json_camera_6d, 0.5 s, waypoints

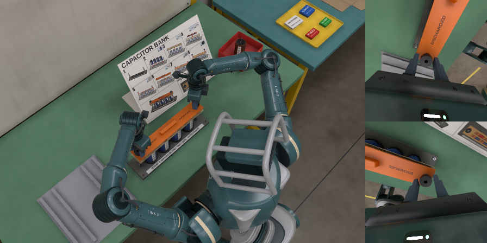R 55 -78 1514, 2 52 85, 23 -83 50, 37. L -168 109 1405, 0 54 84, 80 51 -33, 36. Base. Camera 1394, -1 -52 -85
{"right": {"position": [0.055, -0.078, 1.514], "rotation": [-0.973, -0.184, 0.139, 0.229, -0.832, 0.504], "gripper": 0.037}, "left": {"position": [-0.168, 0.109, 1.405], "rotation": [0.605, -0.673, 0.425, 0.796, 0.510, -0.326], "gripper": 0.036}, "base": [0.000, 0.000, 0.000]}

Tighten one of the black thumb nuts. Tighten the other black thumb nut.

{"right": {"position": [0.054, -0.078, 1.514], "rotation": [-0.999, -0.013, 0.037, 0.031, -0.853, 0.522], "gripper": 0.000}, "left": {"position": [-0.168, 0.110, 1.405], "rotation": [0.437, -0.759, 0.482, 0.899, 0.366, -0.240], "gripper": 0.000}, "base": [0.000, 0.000, 0.000]}
